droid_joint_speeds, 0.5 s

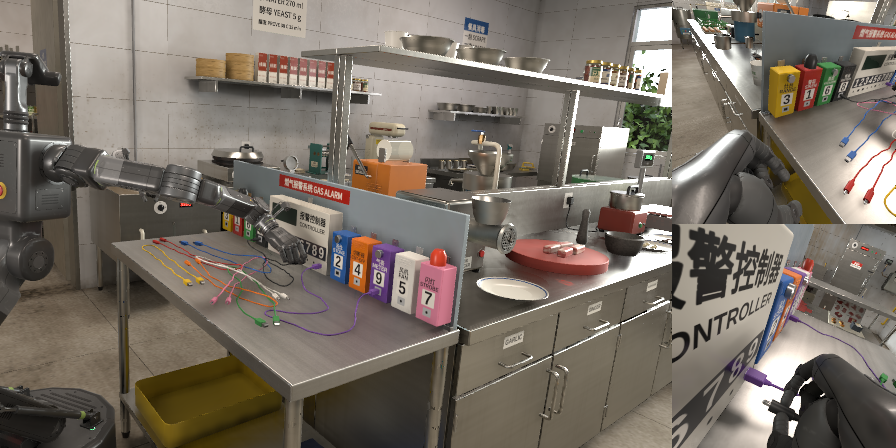R joints 52 87 -68 76 39 -76 129, 339 -786 44, 20 -32 -93, -48 -86 19, 1, tips 19 34 106, 20 56 108, 7 45 63, -10 43 55, -22 42 51. L joints 65 8 -31 57 79 -83 -3, 574 -17 135, -47 -47 -74, -71 70 0, 13, tips 15 -27 124, 15 -66 125, 6 -44 74, -10 -41 66, -21 -39 59. Torso joints 250. Base. Camera -1091 -1431 526, 92 34 -21, 36 -93 6

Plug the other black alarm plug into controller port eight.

[0.06, -0.18, 0.05, -0.30, -0.07, 0.07, -0.16, 1.00, 0.000, 0.000, 0.000, 0.000, 0.000, 0.000, 0.000, 0.000, 0.000, 0.000, 0.000, 0.000, 0.000, 0.000, 0.000, 0.00, 0.00, 0.00, 0.01, 0.00, 0.00, 0.00, 0.86, 0.000, 0.000, 0.000, 0.000, 0.000, 0.000, 0.000, 0.000, 0.000, 0.000, 0.000, 0.000, 0.000, 0.000, 0.000, 0.000, 0.000, 0.000, 0.000]
